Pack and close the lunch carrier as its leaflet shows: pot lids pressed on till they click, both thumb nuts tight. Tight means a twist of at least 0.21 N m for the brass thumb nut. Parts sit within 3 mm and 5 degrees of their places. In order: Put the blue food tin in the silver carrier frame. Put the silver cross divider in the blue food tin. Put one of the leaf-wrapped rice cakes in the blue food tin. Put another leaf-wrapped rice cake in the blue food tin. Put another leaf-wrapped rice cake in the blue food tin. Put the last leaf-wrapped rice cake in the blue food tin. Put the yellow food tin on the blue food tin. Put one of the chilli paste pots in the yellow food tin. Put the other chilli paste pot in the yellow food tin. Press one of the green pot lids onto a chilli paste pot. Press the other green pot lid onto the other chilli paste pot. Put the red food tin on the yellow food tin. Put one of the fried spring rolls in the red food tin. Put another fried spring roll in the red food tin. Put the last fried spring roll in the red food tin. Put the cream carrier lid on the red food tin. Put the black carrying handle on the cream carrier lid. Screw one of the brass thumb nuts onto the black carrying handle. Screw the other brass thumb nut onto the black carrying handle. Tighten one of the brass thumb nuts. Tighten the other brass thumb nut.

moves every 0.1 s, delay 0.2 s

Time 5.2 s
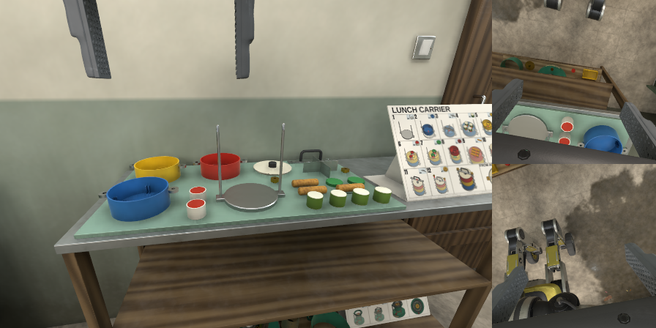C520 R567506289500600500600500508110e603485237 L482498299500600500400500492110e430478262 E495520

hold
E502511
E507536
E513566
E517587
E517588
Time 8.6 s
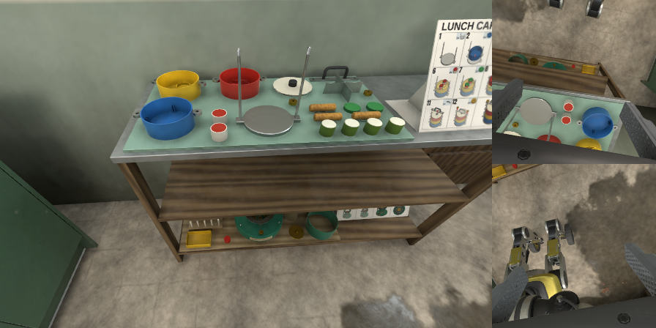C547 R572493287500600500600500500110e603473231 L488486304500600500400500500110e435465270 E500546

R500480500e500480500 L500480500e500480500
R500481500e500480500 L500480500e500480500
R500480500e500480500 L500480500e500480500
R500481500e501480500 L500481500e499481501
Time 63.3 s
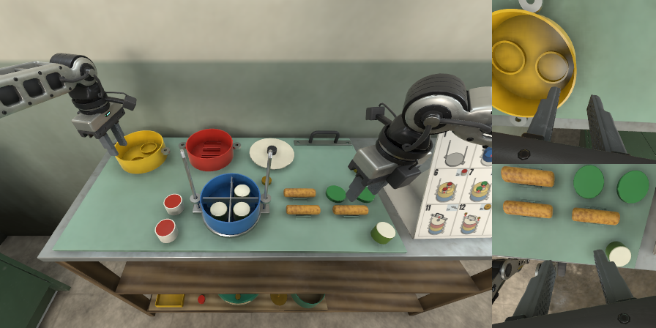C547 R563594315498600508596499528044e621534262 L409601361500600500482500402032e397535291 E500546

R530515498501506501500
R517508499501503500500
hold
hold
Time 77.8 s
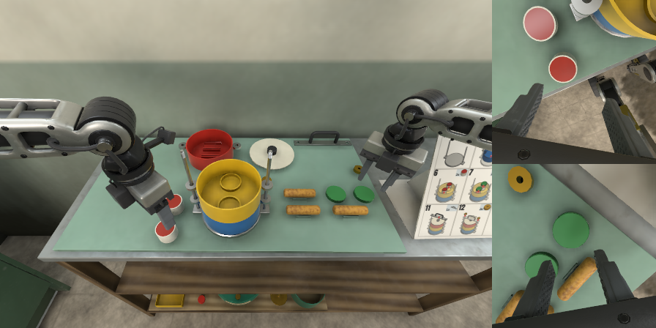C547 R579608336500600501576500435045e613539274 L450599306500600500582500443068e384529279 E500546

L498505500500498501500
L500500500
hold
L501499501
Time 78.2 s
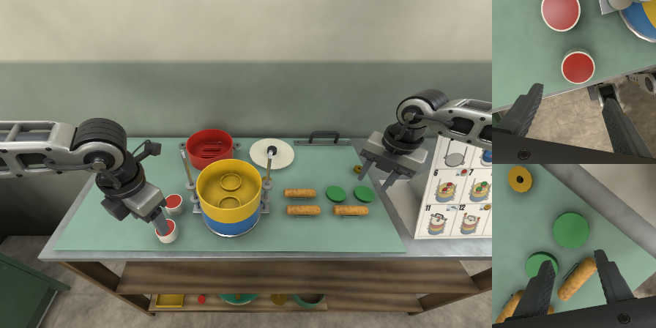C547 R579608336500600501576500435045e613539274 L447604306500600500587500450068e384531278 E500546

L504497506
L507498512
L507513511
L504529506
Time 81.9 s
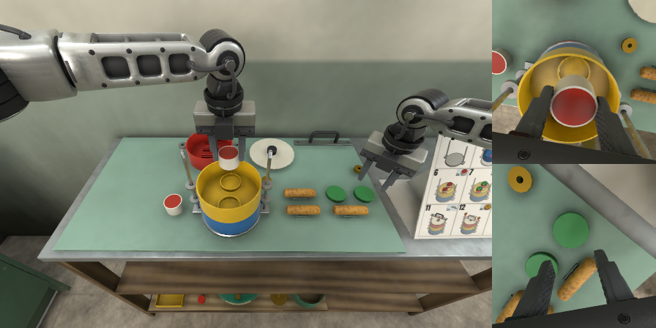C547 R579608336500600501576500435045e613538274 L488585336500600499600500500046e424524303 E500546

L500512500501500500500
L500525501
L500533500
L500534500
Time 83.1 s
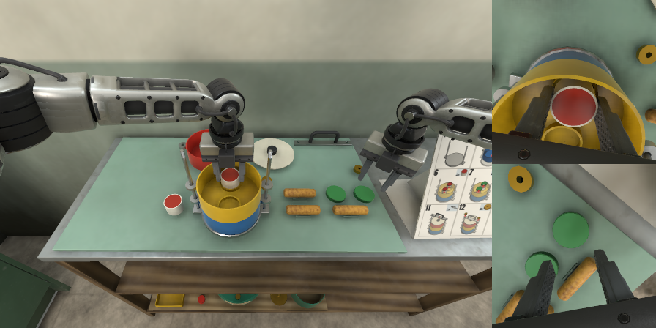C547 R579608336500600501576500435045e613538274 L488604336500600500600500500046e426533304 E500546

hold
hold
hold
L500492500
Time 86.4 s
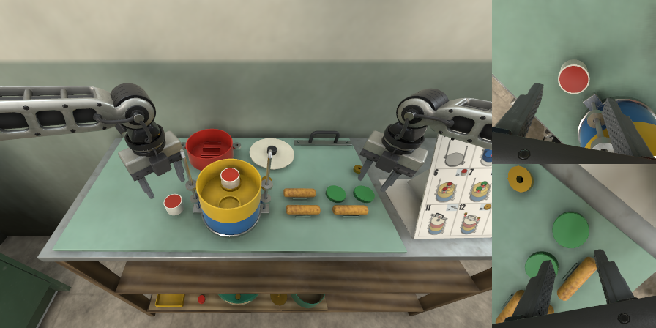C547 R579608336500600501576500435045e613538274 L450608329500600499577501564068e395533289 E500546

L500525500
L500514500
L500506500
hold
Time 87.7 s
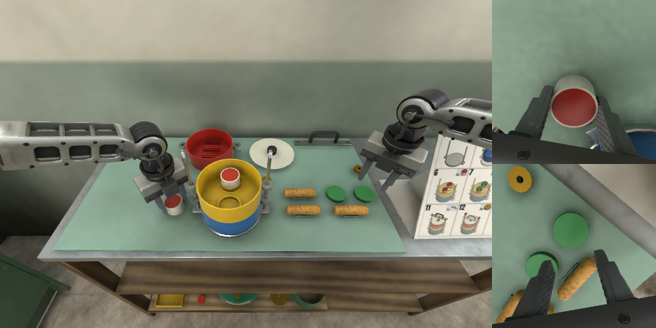C547 R579608336500600501576500435045e613538274 L450622329500600499577501564046e396538290 E500546

L500454500e494477497
L500449500e493475497
L501448499e496475496
L502449496500501500500e497477496
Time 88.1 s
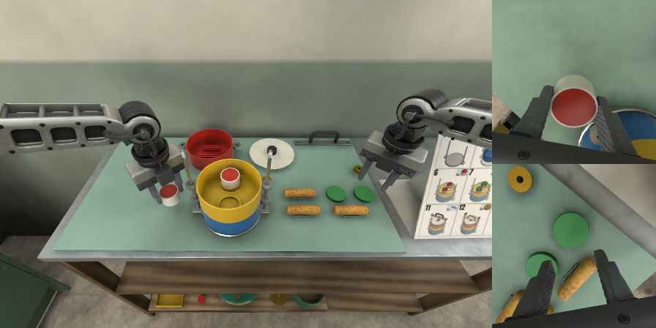C547 R579608336500600501576500435045e613538274 L450603329500600500577500564046e394530288 E500546

L504449494500503500500
L507450492500505500500
L509452488499506500500
L515460483499509500500
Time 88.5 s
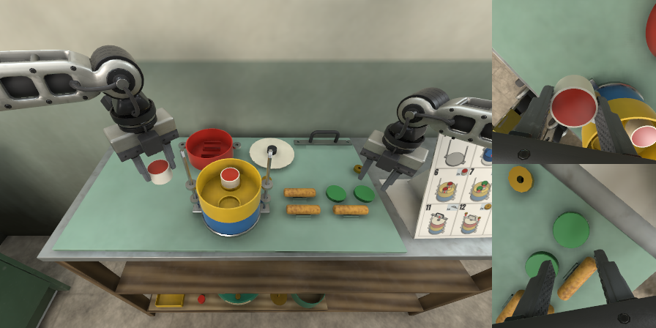C547 R579608336500600501576500435045e614538274 L452580327500600500580500560046e392520286 E500546

L521475478500513500500
L527493477500516500500
L530509480500517500500
L533519486499518500500
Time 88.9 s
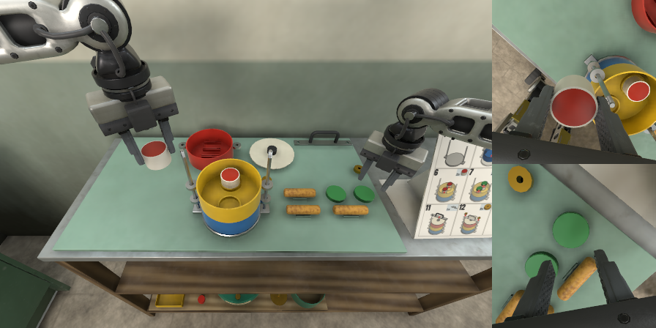C547 R579608336500600501576500435045e613538274 L459568319500600500588500548046e395515287 E500546

L535523494499518500500
L537524501500518500500
L538524507500518500500
L535521509500516500500e533506517
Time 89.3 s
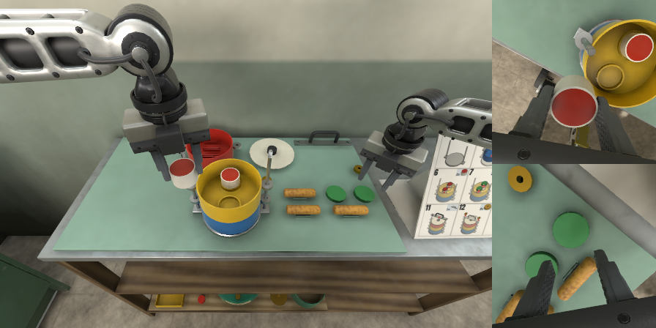C547 R579608336500600501576500435045e613538274 L473576314499600499597501523046e406518296 E500546

L529516509500512499500e527504512
L518510507501507499500e517505507
L508504504501503500500
hold
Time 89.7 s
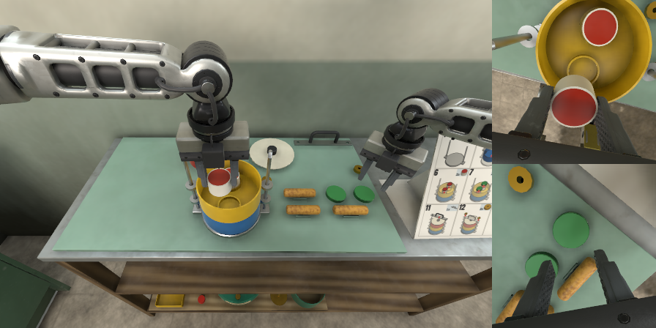C547 R579608336500600501576500435045e613538274 L488585318500600499600500501046e418521301 E500546

hold
hold
R501486501499500500530 L499512500
R502471503 L499525500
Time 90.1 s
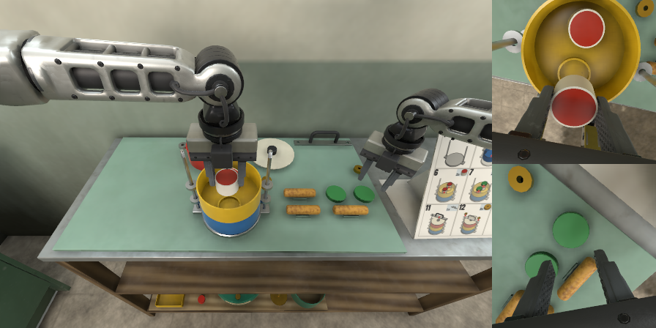C547 R579608336500600501576500435045e613538274 L488585318499600500600501500046e419521302 E500546

R503459505 L499534500
R504453505 L500534500
R505453505 L500526499
R505459505 L500515500500500499500
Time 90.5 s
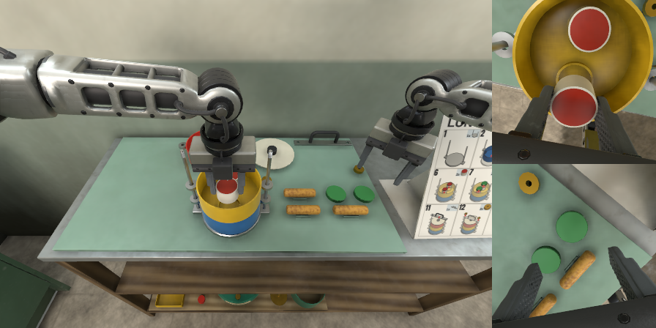C547 R580594337500600500576500435075e614533274 L488596318499600500600501500046e420528302 E500546

R503476504 L500510500
R502496504 L500509500
R501520502
R501538501 L500501500
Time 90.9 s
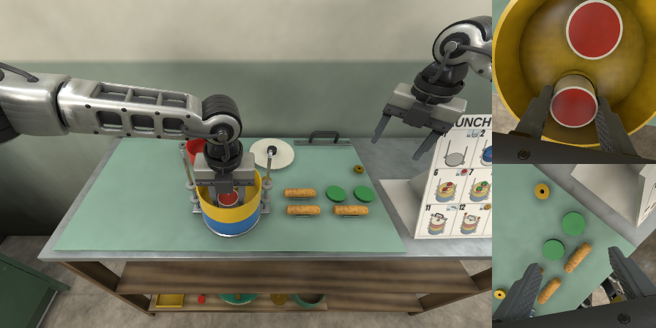C547 R582580339500600500576500435075e614530275 L488603318500600500600500500046e420531302 E500546

R501548500
R500551500 L500500500
R500551500e497515501
R500550500e495513504
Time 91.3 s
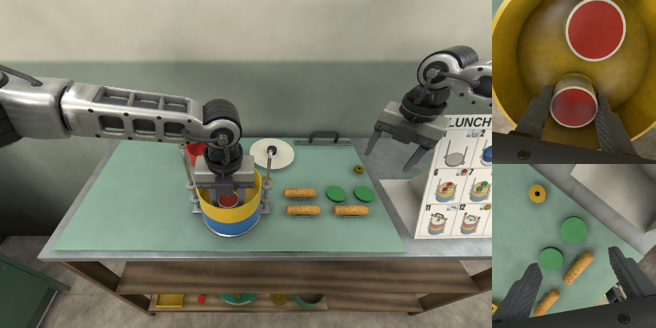C547 R582597340500600499576499435075e613536275 L488604318500600500600500500046e420532302 E500546

R500546500
R500540500
R500530500
R500520500
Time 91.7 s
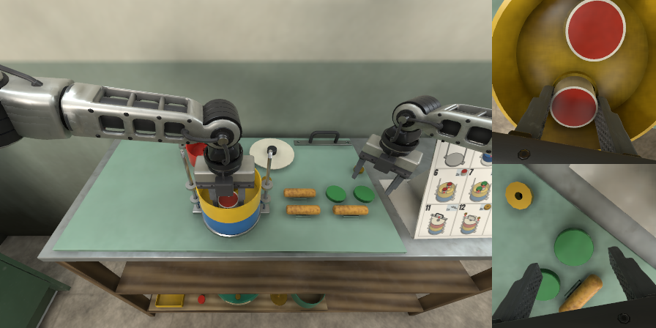C547 R582618339500600499576499435075e610542277 L488604318500600500600500500046e420532302 E500546

R500510500
hold
hold
hold
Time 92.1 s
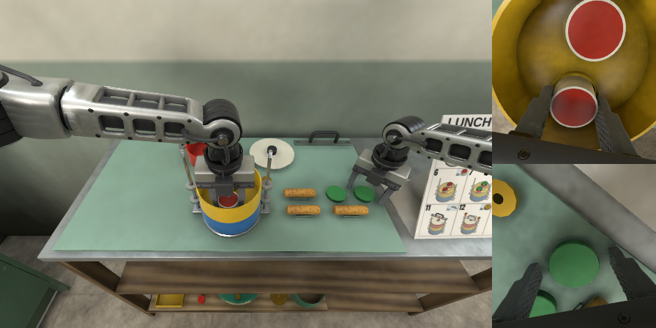C547 R582625340500600500576500435075e609545278 L488604318500600500600500500046e420532302 E500546

R500500500500501501460 L500500500500500500509
R500500500500500501460
R501500499500500500460
R500500500500500500490
R500491500500500500490 L500492500
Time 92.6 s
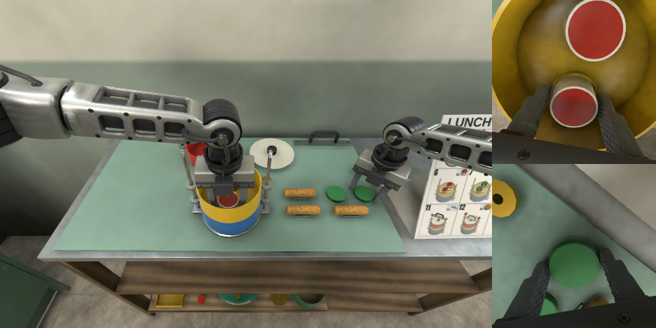C547 R582625339500600500576500435053e609545278 L488604318500600500600500500055e420532302 E500546

R500476500500500500490 L500478500
R500461500 L499463501500501500500
R500450500 L497452503500503501500
R500445500 L494447506500508501500
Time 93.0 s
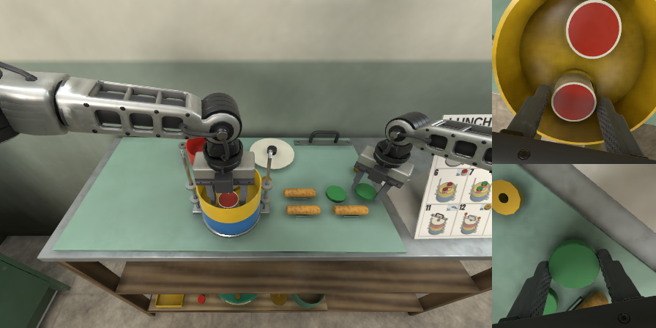C547 R582616339500600500576500435053e611541276 L488595318500600500600500500055e419527302 E500546

R500444500 L489450511499513500500
R496446501500499500500 L485458515499517500500
R488451504499498500500 L484467516500519500500
R475464507499495500500 L484478516500519500500
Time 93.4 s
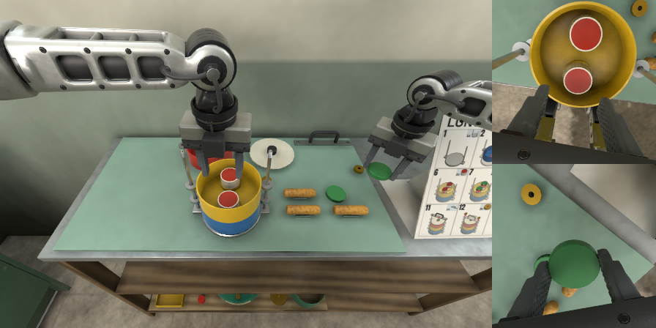C547 R581592340499600500576501436053e613533275 L483574323500600499598500482055e415518300 E500546

R458482512500491500500 L483489517500519500500
R448496514500489499500e474495529 L483498517500519500500
R445501513500489500500 L483502517500520500500
R445502510500488500500 L483504517500520500500
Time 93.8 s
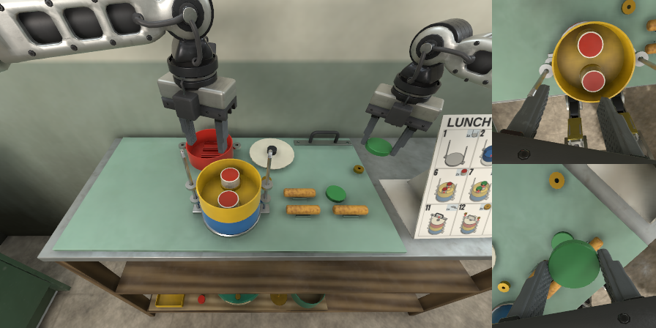C547 R568582343500600500582500443053e605530284 L477568329500600500591500458055e412516298 E500546

R445503508500488500500 L484504516500519500500
R444502505501488500500 L484504516500519500500
R444502502501488501500 L483505517500520500500
R444501498500488501500 L483510516500520500500
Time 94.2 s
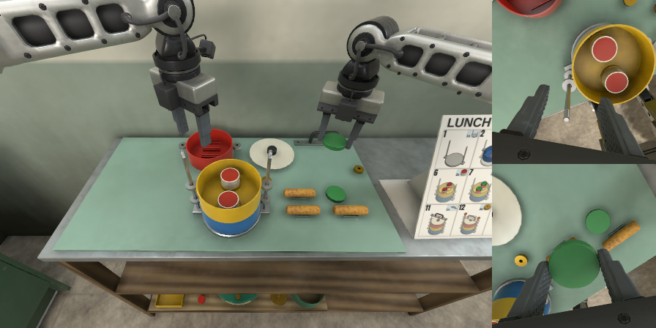C547 R541583348501600499592499461053e591530295 L469570337500600499572499431055e409519297 E500546

R445501494500488500500 L484516516501519500500
R445502490500488500500 L484523516501519500500
R446502488500489500500 L483529517500520500500
R446502486500489501500 L483532517500520500500
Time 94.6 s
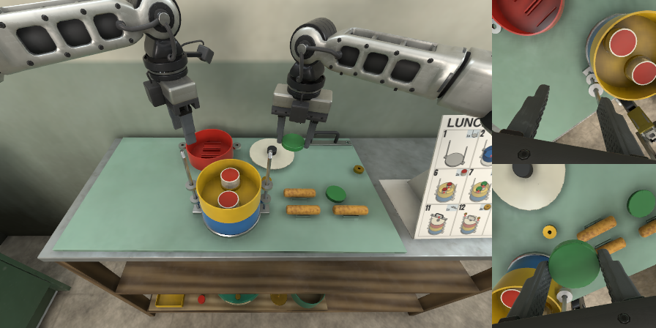C547 R520584346500600500597499476053e575531302 L463575343500600500552500415055e408523297 E500546

R446502484500488501500 L484532516501519500500e500513501
R452501483500489500500 L484532516501519500500e501511501
R462501486500492500500 L484532516500520500500
R476501491500495500500 L485529515500518500500
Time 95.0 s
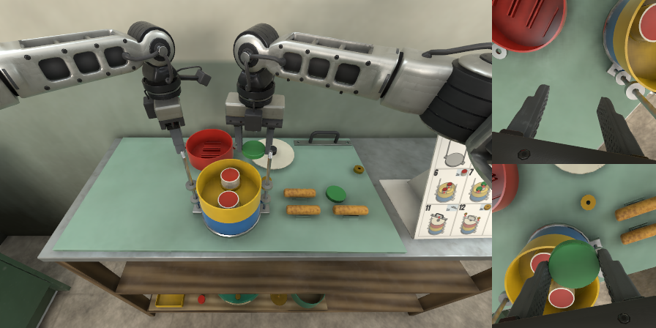C547 R497584340500600499600500493053e558531305 L456588351500600500525500403055e408529297 E500546

R490501496 L488523512501514500500
R498500499 L492515508501509500500
hold
L500501501500501500500
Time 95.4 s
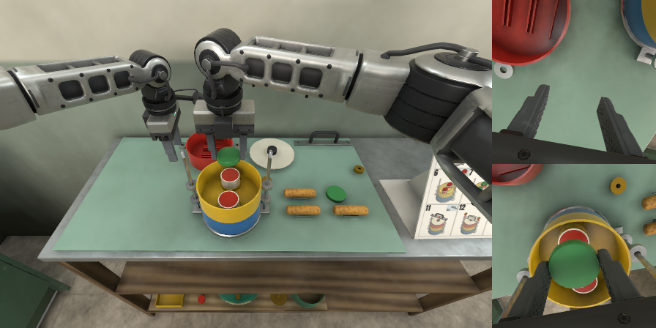C547 R488585336501600499600499499053e553531306 L450600356500600500501500400055e409534298 E500546

L500500500
hold
R500507500
R501521500
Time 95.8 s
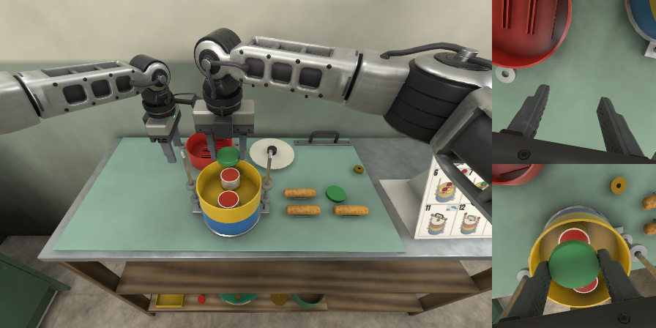C547 R488585336500600499600500499053e553531306 L449601357500600500499500400055e409534298 E500546

R501530500
R500530501501500501500
R499524501
R500517500
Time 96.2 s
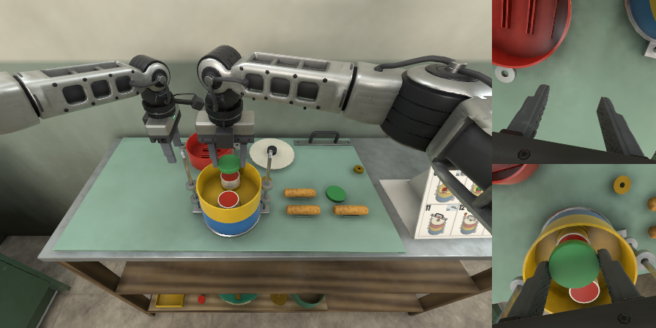C547 R488595336500600500600500499053e553536305 L449601357500600500499500400055e409534298 E500546

R500512500
R500511500
R500508500
R500506500
